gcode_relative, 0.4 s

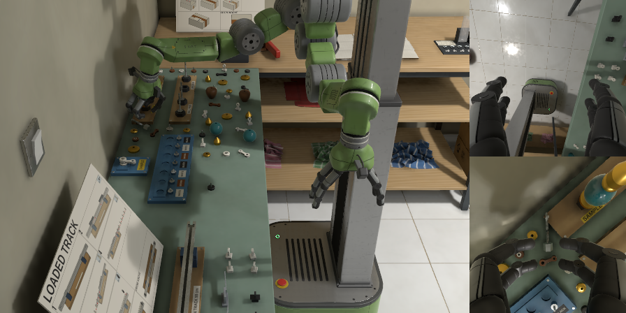R 619 -86 69, 21 -19 -96, -64 -77 1, 33, tips 19 -25 131, 18 24 131, -18 24 130, -18 -24 130. L 54 565 210, 0 0 -100, 100 7 0, 126, tips 18 74 147, 18 -74 147, -18 -74 147, -18 74 147. Base. Camera 305 1602 1016, 0 -83 -56, -100 0 -1

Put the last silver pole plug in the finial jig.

T1 G91 G1 X-0.2 Y0.3 Z-7.1 A0.0 B0.0 C0.0 S32.9
